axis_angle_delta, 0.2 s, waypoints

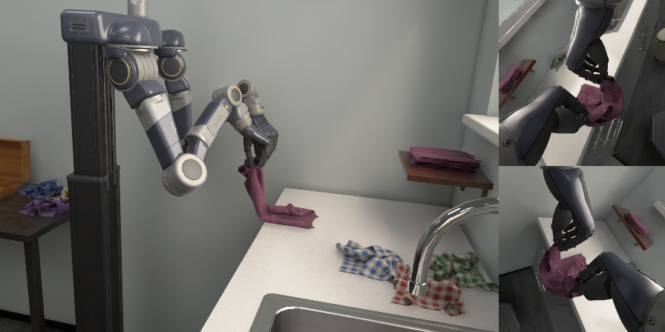R 397 11 1093, -5 0 -100, 90 44 -4, 0, tips 15 39 125, 21 54 127, 3 55 126, -13 47 122, -27 49 109. L 410 113 1093, -6 1 -100, -69 72 4, 0, tips 16 -44 124, 22 -54 127, 4 -52 125, -13 -47 122, -28 -49 109. Base. Camera 460 -1343 1442, -5 97 -25, 100 7 5

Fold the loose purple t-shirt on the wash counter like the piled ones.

right position: 2.5 -0.6 -0.2; rotation: 0.24 0.97 0.00 3.6; thumb: 0.6 4.2 -2.5; index: -0.3 -2.5 -1.2; middle: 0.2 -1.3 -0.7; ring: 0.0 0.0 0.0; little: 0.0 0.0 0.0
left position: 2.6 -0.7 -0.2; rotation: 0.22 0.98 0.00 3.1; thumb: 0.5 -3.8 -2.3; index: -0.4 2.5 -1.2; middle: 0.1 1.1 -0.6; ring: 0.0 0.0 0.0; little: 0.0 -0.1 0.0
base: 0.0 0.0 0.0
